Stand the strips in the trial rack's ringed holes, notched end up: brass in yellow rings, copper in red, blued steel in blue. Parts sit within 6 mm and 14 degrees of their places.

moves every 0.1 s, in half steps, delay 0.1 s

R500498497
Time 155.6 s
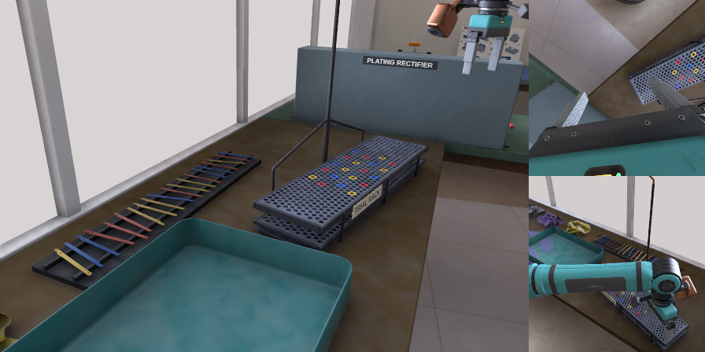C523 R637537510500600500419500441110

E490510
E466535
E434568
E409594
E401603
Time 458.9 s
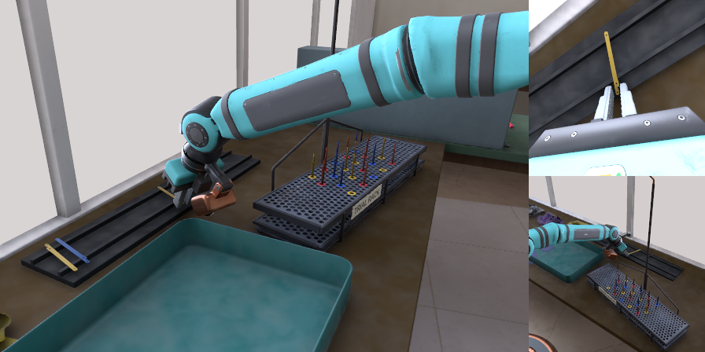C523 R459601451467587537575500567014

R503496500500500500497
hold
hold
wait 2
R503480500500500500496
R506462500500502500497
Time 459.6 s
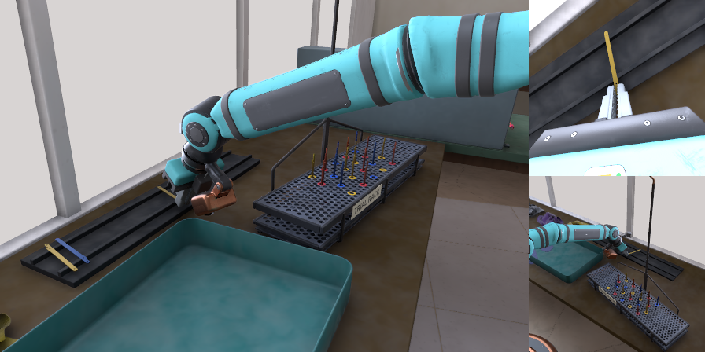C523 R459601451467587537575500567005

R521432503499512504500
R544412504499524510508
R576396507497544519500
R605390509494562526500
R627392510493574534508
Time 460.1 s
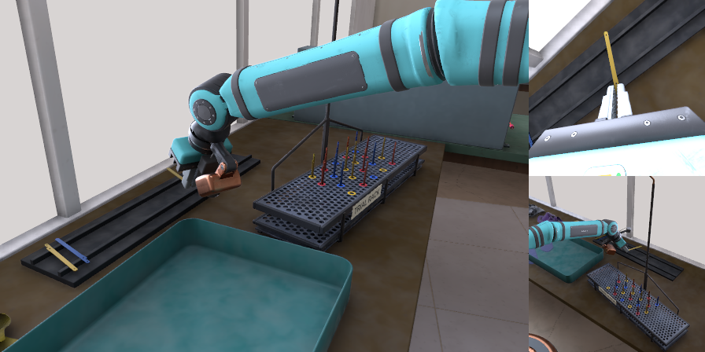C523 R465588451467585541582504557005

R638398511492580539500
R643404511492582544500
R647408512490584547500
R648412512489584553500
R650416514486584557500
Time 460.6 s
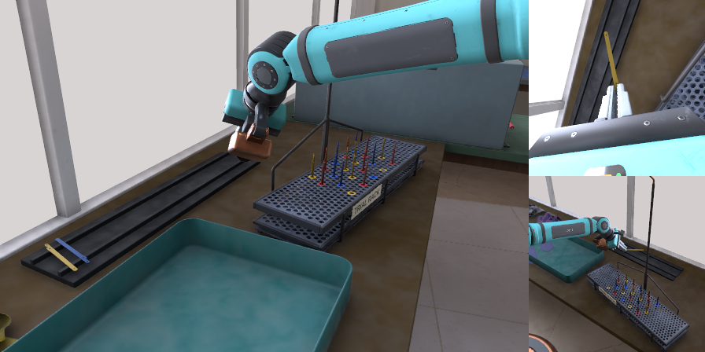C523 R493567454470579553594533504005

R650420517482584566500
R650426518478584573500
R651436525470582581500
R650444531463578587500
R648454539458574592500
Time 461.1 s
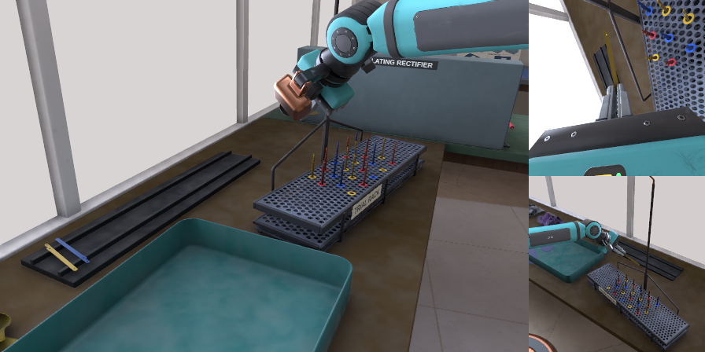C523 R524551458468573560553567448005

R643458546455570592500
R636464548453564592500
R629468548450558591500
R624476547450552590500
R616482544451544586500
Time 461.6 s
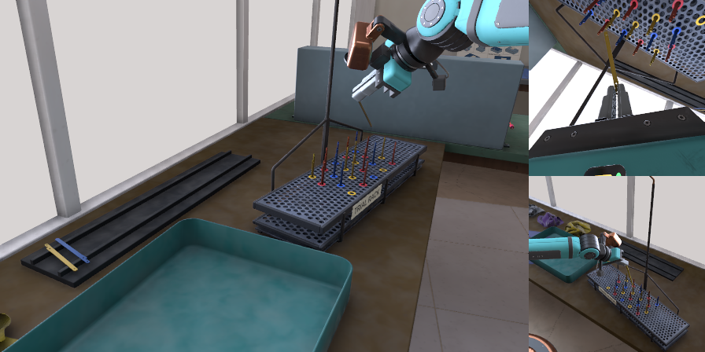C523 R554543467450566557475551418005

R599498539457534574500
R580516531466526561500
R552544521477516541500
R530568511488508524500
R512582503
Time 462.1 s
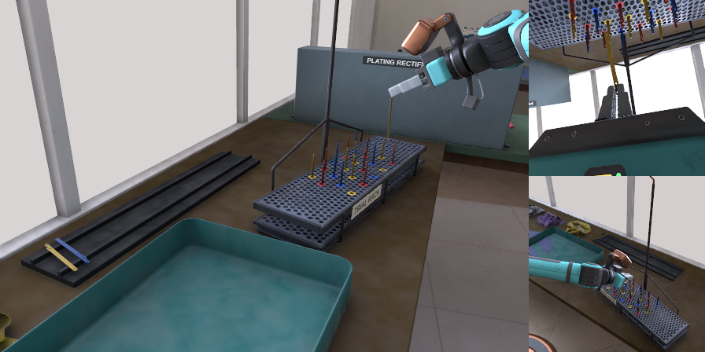C523 R574544475433552553440503420005

R504582499498502504500
R500564497
R500544497
hold
R500508497
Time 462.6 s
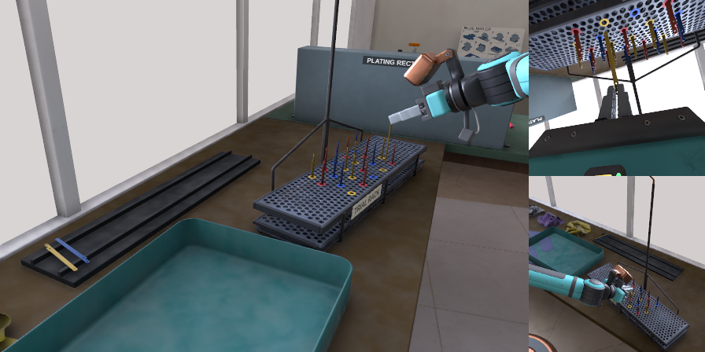C523 R575560476431550553438498421005

hold
hold
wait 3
R499498496
hold
hold
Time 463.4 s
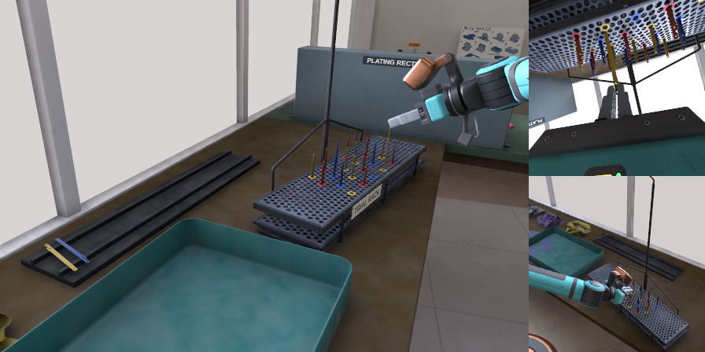C523 R575561476431550553438498421005

hold
R499504498
R497510500
R497516500
R497522500
R499538498
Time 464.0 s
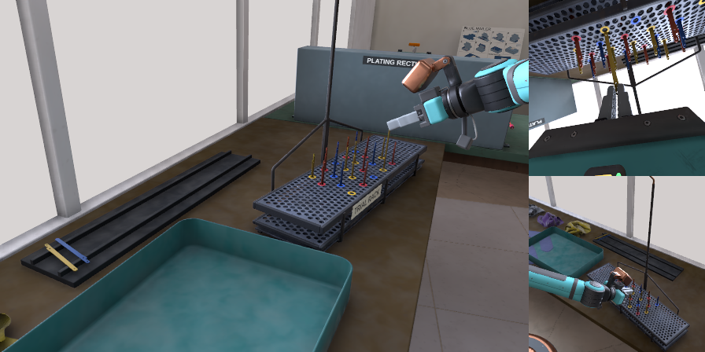C523 R575563476431550553438498421005

R500554497
R500560497
R500556497
R500542497
R500530497
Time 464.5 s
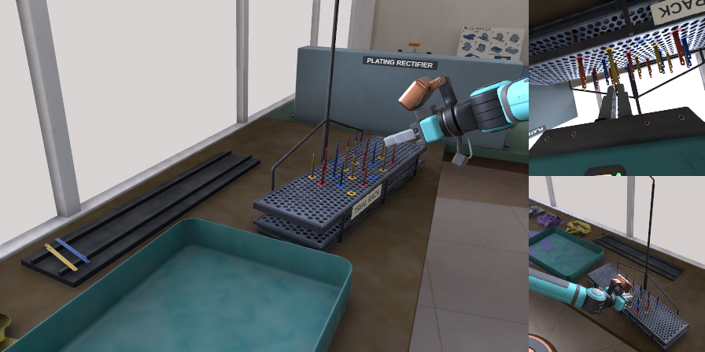C523 R574573476431550553438498421005

R502516499
hold
hold
R500498497
hold
